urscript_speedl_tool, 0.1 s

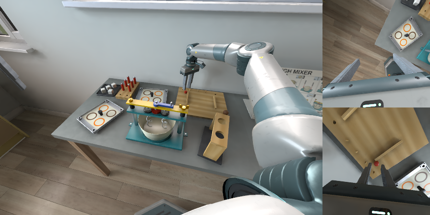R 189 501 732, 0 100 0, -85 0 -53, 36. L -592 254 350, 0 100 0, 93 0 38, 128. Base. Head -22 44. Camera 566, 0 70 72, 100 0 0

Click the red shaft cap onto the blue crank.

speedl(in_tool([0.002, 0.003, 0.026, 0.00, 0.00, 0.00]), a=5) # right
rq_move(184) # right
speedl(in_tool([0.000, 0.000, 0.000, 0.00, 0.00, 0.00]), a=5) # left
rq_move(0) # left
set_base([0.000, 0.000, 0.00])
set_head([0.00, 0.00])
